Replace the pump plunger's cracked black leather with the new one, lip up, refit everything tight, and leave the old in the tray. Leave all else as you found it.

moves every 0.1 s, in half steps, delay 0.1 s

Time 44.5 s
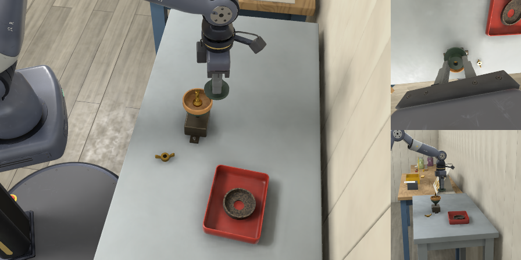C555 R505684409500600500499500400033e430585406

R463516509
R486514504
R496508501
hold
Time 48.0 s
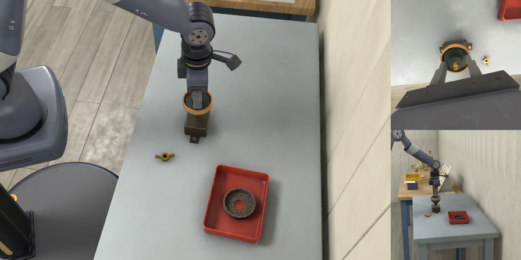C555 R496700412500600500499500400048e432586407

R493444497500484500500
R488446488500480500500
R475466469500480500500
R461488453500480500500
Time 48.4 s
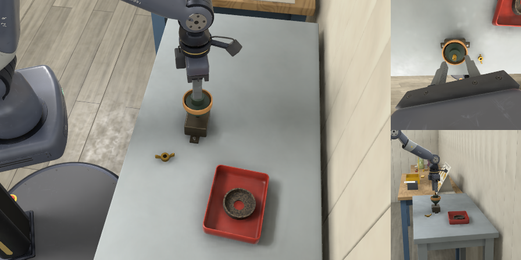C555 R495689411500600500511500401044e425582406

R449512441500480500500
R444532433500478500500
R446550435498478500500
R451562440498480500500
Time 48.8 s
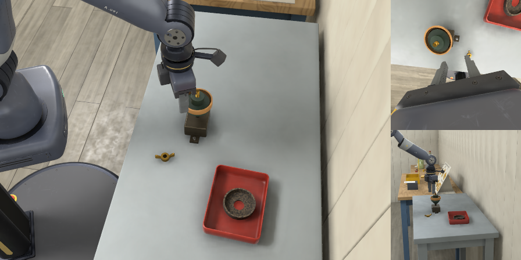C555 R485691398500600501526501404044e419579401

R461572451500480500500
R468578462500480500500
R478570475498480500500
R488554488498480500500
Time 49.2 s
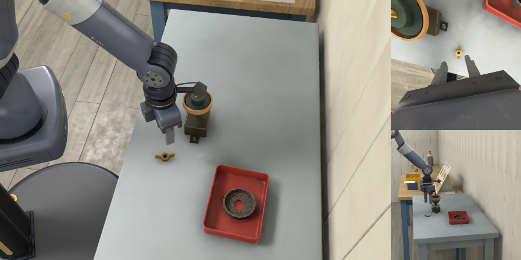C555 R476707387500600501541501409044e424582396

R495534495500482500500
R498518498500486500500
hold
hold
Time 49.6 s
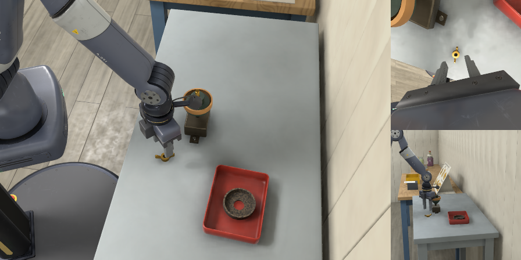C555 R474715386500600500552500415044e430585394

R498502500500500500494
R498516500500504500500
R498532498500506500500
R498542498500506498500
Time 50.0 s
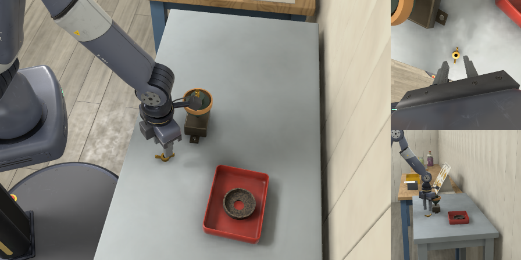C555 R474717386500600500553500415038e431586394

R498544498500506498500
R500532500500504500500
R500520500
R500508500
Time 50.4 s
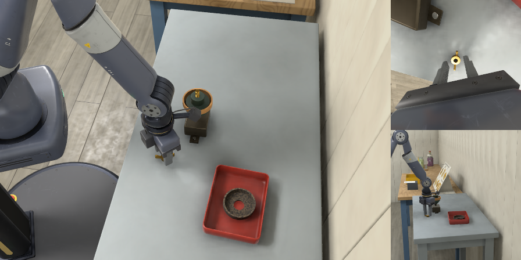C555 R474725386500600500550500413038e438591392

hold
hold
R498500500500500500462
hold
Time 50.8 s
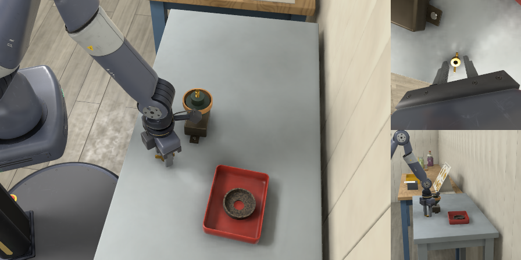C555 R474727386500600500550500413037e439592392

hold
hold
hold
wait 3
R500472500
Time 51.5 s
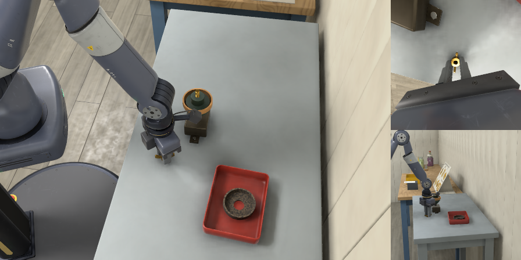C555 R474727386500600500550500413019e439592392

R500444502
R503418508
R510404513
R519398521
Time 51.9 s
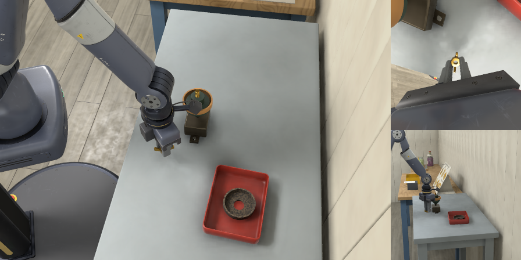C555 R474719386500600500550500413019e431586394

R525404533
R537414545
R546426556
R554444565
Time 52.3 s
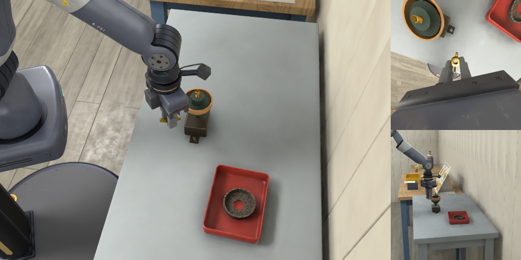C555 R479698392500600499549499413019e419579400

R559460570
R552488563
R540510551
R522518529
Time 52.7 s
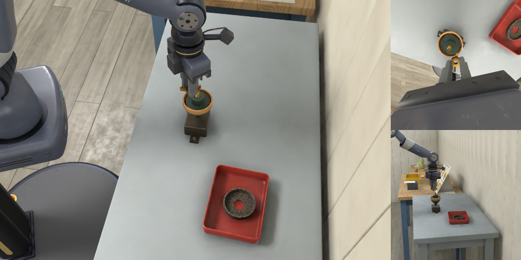C555 R492687406500600499549499413019e423581405

R510514511
R502508500
hold
hold
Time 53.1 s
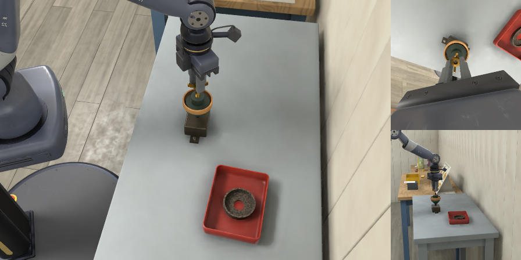C555 R496690412500600500549500413019e427583407

hold
R498500498
R498504498
R498508498
R498510498
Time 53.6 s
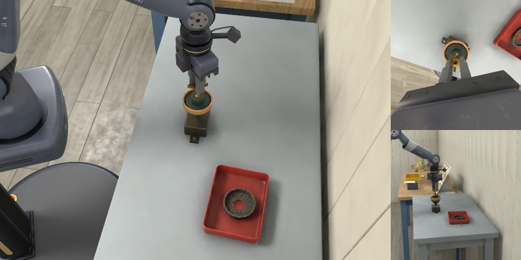C555 R496691412500600500549500413019e427583407

R498510498
R498510498
R498510498
R498510500
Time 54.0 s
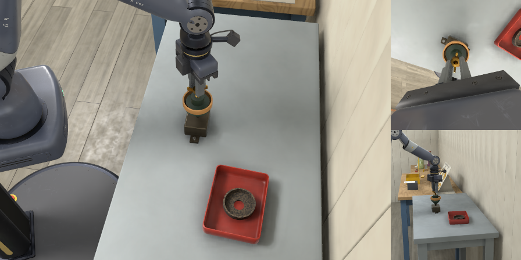C555 R496693412500600500549500413019e428584407

R500510500
R500508500
hold
hold
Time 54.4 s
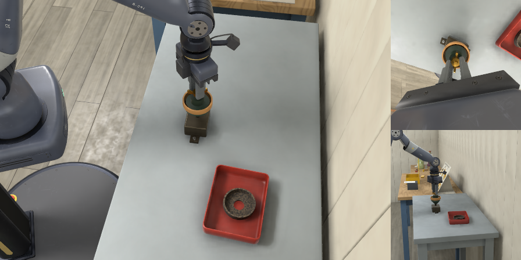C555 R496696412500600500549500413019e429584407

R498500500500542500500
R498500500500586500500
R498502500500598500500
R498502500500600500500
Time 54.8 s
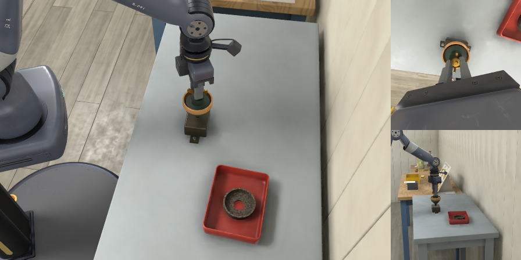C555 R496696412500600500520500402019e429584407

R500502500502600500500
R500502500500594500539
R500502498500558500500
hold
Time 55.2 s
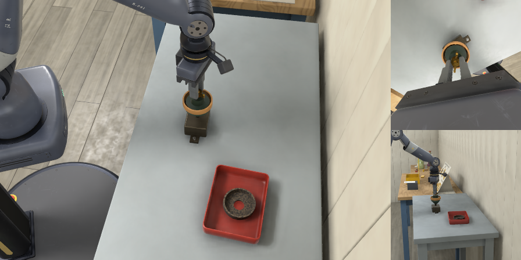C555 R496696412500600500448499414023e429584407

R498498498
R498498500500500500500
hold
hold
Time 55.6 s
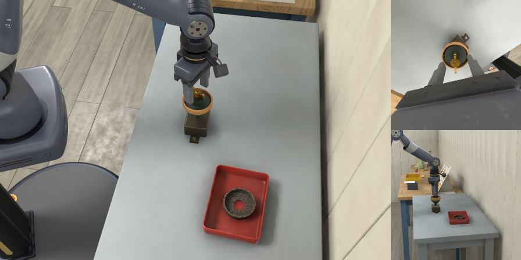C555 R496696412500600500441500419058e429584407

hold
R498498486
R500498472
R512500456500494500500
R519500449500488500500
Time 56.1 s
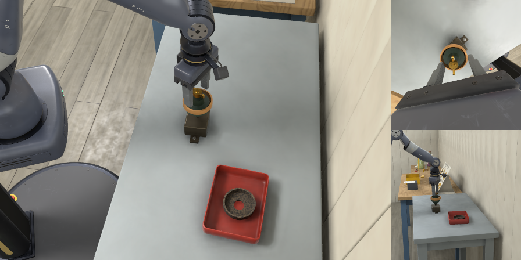C555 R496696409500600500441500419058e429584406

R498500448500484500500
R472500458500484498500
R453498481500484498500
R442498504500484500500
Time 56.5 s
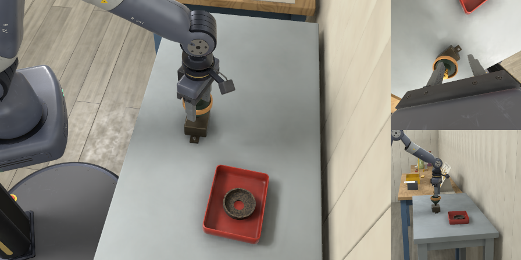C555 R496696399500600500450500413059e429584401

R449498528500484500500
R466500545500484500500
R497500551500484502500
R524500543500484502500
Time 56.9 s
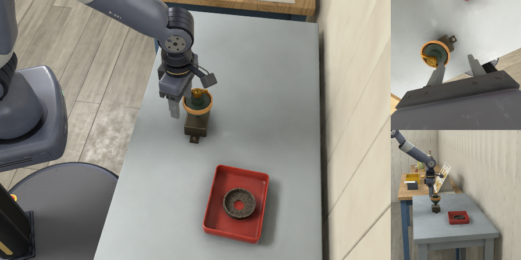C555 R486696404501600500461500408058e422580404

R550500525500484500500
R563498505500484500500
R562498479502484500500
R551500458502484498500
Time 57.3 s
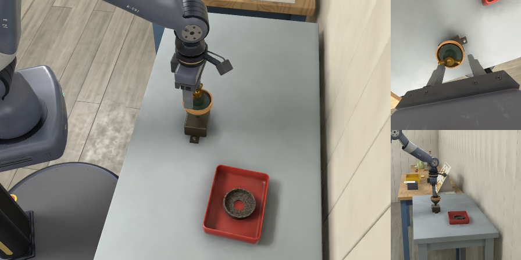C555 R495696409499600499472499404058e429584406

R523500446500484498500
R491498449500484500500
R462498463500484500500
R445500480500484500500
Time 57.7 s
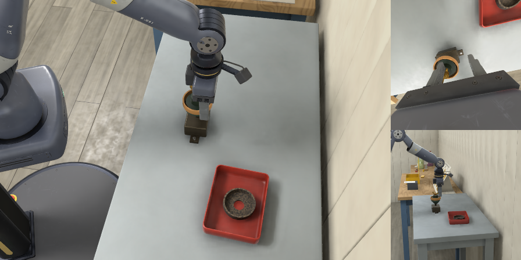C555 R501696400500600500485500401059e433586402

R442500506498484500500
R449500528498484500500
R474498546500484500500
R503498552500484500500
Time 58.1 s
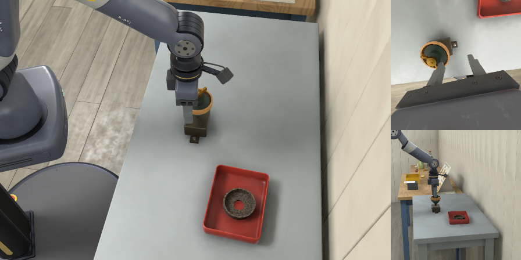C555 R490696400500600500497500400058e425582402

R535500545500484502500
R557500528502484502500
R567500504502484500500
R562498481500484498500
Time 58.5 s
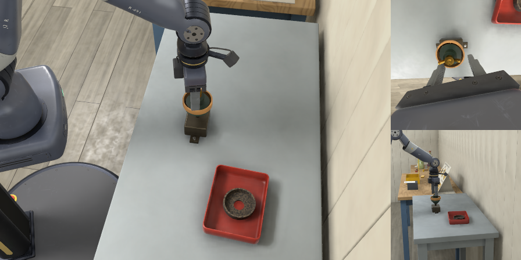C555 R496696409499600500509500400058e430585406

R539498460500484498500
R513498448500484498500
R481500450500486500500
R456500462500484500500
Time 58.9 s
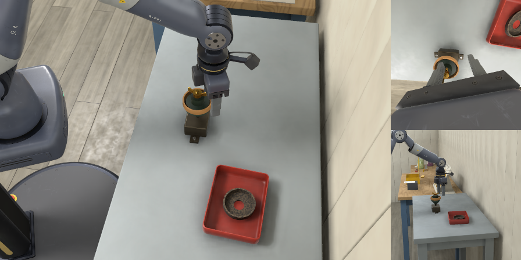C555 R505696402500600500521500402059e435588403

R441498484500484500500
R441498509500484500500
R458500532500484500500
R485500551500484500500
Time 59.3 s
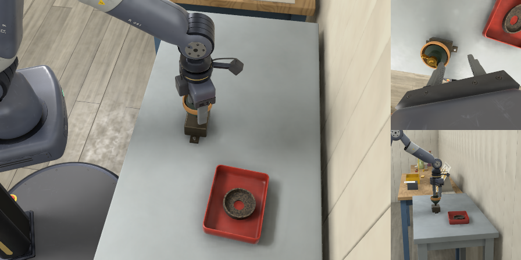C555 R496696398500600500531500405058e429584401

R516500554500484500500
R541500549500484500500
R559498528500484500500
R564498507500484500500
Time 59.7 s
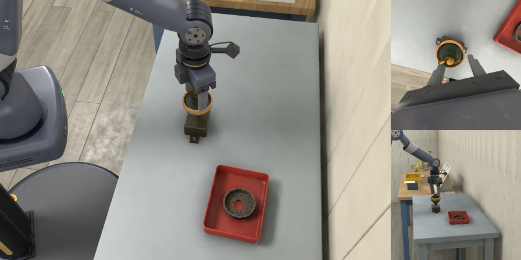C555 R497697409500600500544500410058e430585406

R551500478502484500500
R530500457502484500500
R500498447500486498500
R472498449500486498500
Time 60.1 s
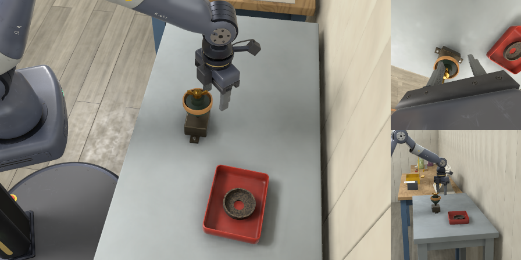C555 R507697408499600500554500416059e438590404

R452498462500484500500
R443498484498484500500
R450500515498484500500
R466500541500484500500
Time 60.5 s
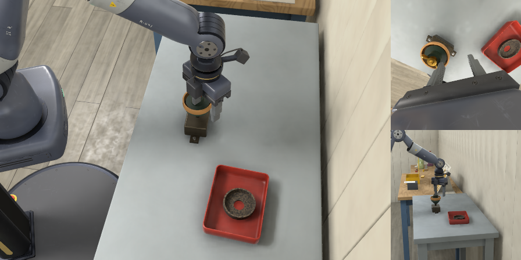C555 R499697399500600500564500423058e432586401

R494500555500484500500
R519500562500484500500
R543498546500484500500
R546498526502484500488
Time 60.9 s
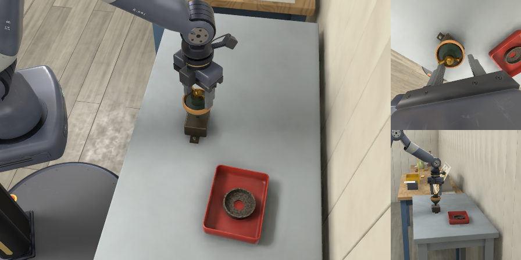C555 R497697409500600499573499432058e431585406

R501500508
R453500495500498500500
R454498490
R481498495
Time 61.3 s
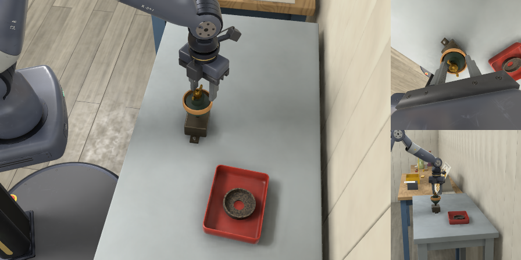C555 R500697413500600500578500437046e431586407

hold
R500500500500500500460
R500498500500500500460
R498498498500500500460
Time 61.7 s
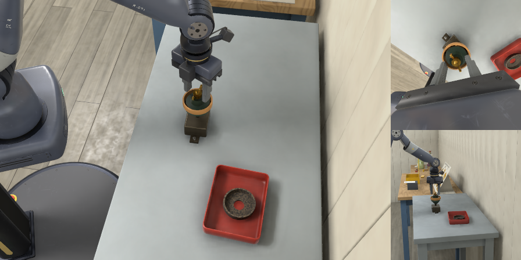C555 R496697412500600500578500437042e430585407

R498498498500500500467
hold
R498500500
hold
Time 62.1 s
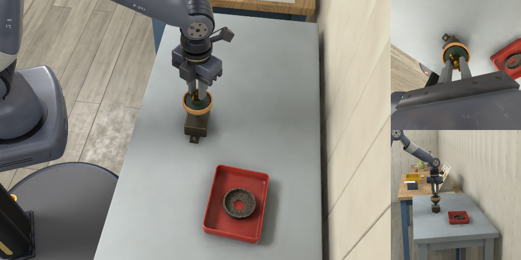C555 R496697412500600500578500437020e430585407

hold
R498500500502542500500
R498500500502584500500
R498500500500600500500
R498500500500600502500
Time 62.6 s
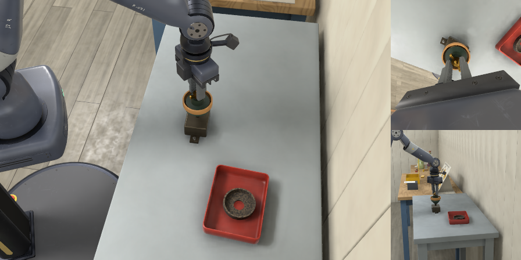C555 R496697412501600500555500416020e430585407

R498500500502600500500
R498500500502600500500
R498500500502600500500
R500500498500598500500
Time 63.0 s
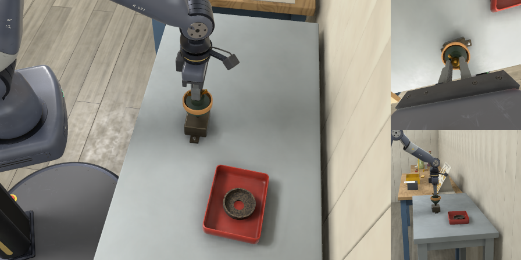C555 R496697412500600500481500402020e430585407

R500500498500600500500
R500500498500602500500
R500500498500600500500
R498500498500600500500
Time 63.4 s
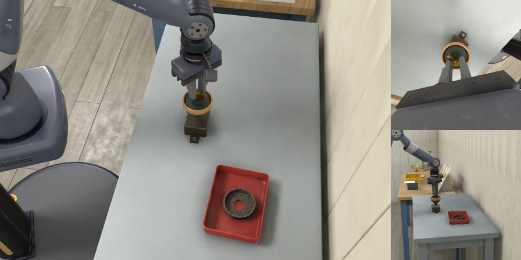C555 R496697412500600500414500449019e430585407

R498498498502590500500
R498498498502584500500
R498498498500570500500
R498498498500556500500
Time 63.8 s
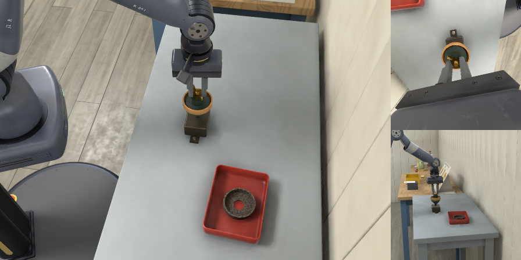C555 R496697412500600500400500505020e430585407

R498498498500532500500
R498498498500514500500
hold
hold
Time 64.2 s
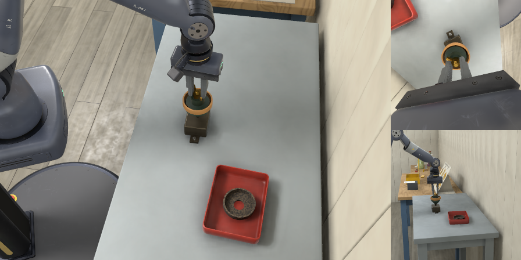C555 R496697412500600500404500529021e430585407

R498498498500504500540
R498498498500504500540
R498498500500504500538
R498500500
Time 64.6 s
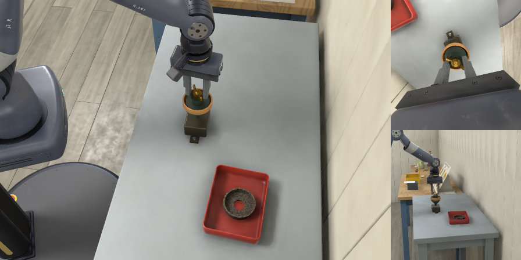C555 R496697412500600500405500530038e430585407

hold
hold
hold
hold
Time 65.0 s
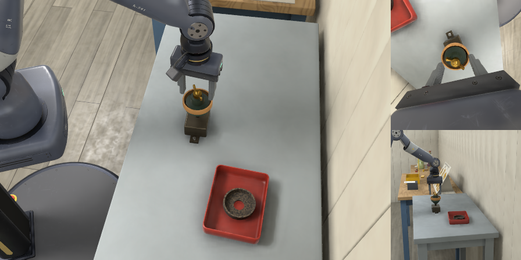C555 R496697412500600500405500531062e430585407

R500484498
R500458498
R488432500
R471416498
R451410495
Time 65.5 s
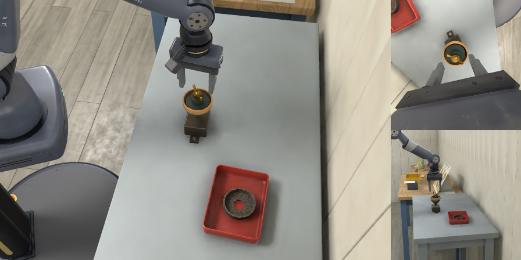C555 R496691412500600500405500531062e425582407

R430418494
R422436495
R426452494
R445470496
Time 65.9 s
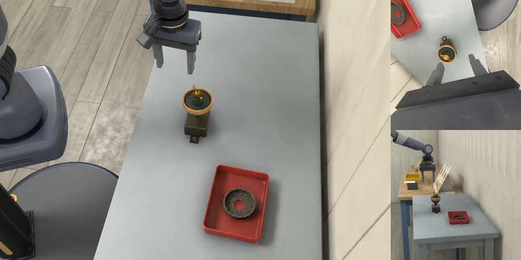C555 R484673411501600500405501531062e406574405

R467486497
R484494498
hold
hold
